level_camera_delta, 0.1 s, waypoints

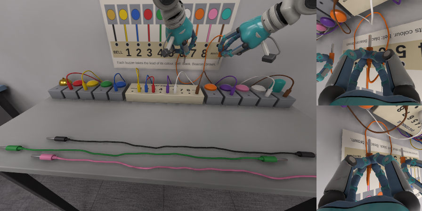R 243 77 456, -39 65 65, -84 -54 4, 4, tips 0 -3 119, 6 0 121, 0 15 121, -15 0 121. L 100 77 467, 41 71 58, -86 51 -2, 5, tips 0 5 120, 5 0 120, 0 -14 120, -15 0 121. Base. Head 0 35. Camera 278, 0 57 82, 100 0 0

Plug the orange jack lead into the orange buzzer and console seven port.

R500559481500500500496t500512492i478500484m501478485r522501486 L500558482500500500495t500486490i479500484m499520487r522500486 E501500
